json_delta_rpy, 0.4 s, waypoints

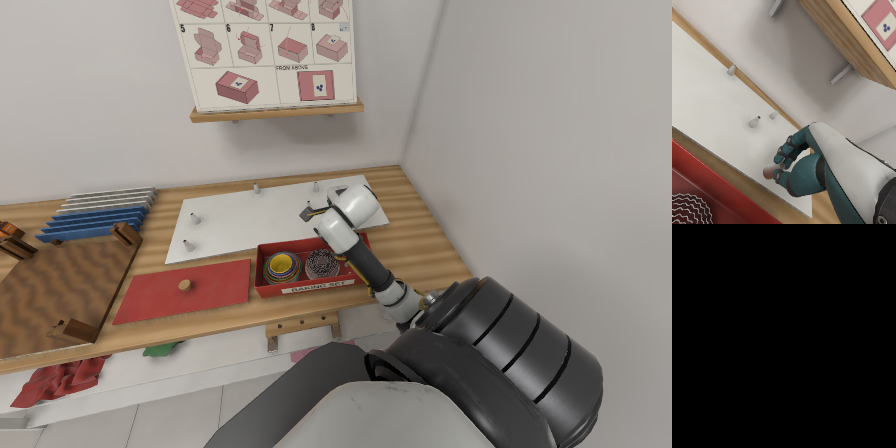R 422 -353 129, 16 -15 -98, 89 -40 21, 5, tips 15 37 124, 24 57 125, 6 57 125, -10 41 59, -21 40 53. Base. Camera 66 -55 608, 51 -43 -75, -63 -78 2

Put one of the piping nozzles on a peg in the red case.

{"arm": {"position": {"x": -77.3, "y": -12.5, "z": -7.3}, "rotation": {"roll": -3.5, "pitch": -3.1, "yaw": -22.6}, "grip": 0.00, "thumb": {"thumb_x": 0.7, "thumb_y": 7.0, "thumb_z": -2.2}, "index": {"index_x": -0.9, "index_y": -4.3, "index_z": -1.5}, "middle": {"middle_x": -0.1, "middle_y": -3.6, "middle_z": -1.6}, "ring": {"ring_x": -0.1, "ring_y": -0.4, "ring_z": 0.6}, "little": {"little_x": 0.5, "little_y": 0.1, "little_z": 0.6}}}
